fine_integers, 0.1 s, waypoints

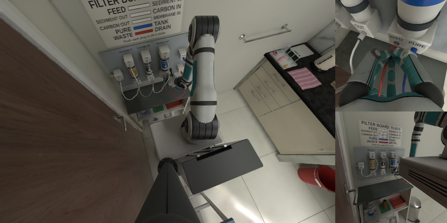R 600 -14 180, 71 40 -58, -22 -66 -72, 8, tips 0 -12 147, 12 -4 148, 7 9 147, -6 11 148, -12 -5 148. Base. Camera -3 168 1013, 34 -11 -93, -31 -95 0
59984,-1380,18001,-22276,6636,-8407,829,0,-1168,14684,1216,-432,14769,748,938,14695,-628,1111,14770,-1177,-522,14783,0,0,0

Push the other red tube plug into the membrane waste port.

59756,-1360,17977,-22277,6693,-8389,0,0,-1170,14650,1025,-380,14688,685,928,14688,-580,505,14385,-633,239,14316,-13,-1,2
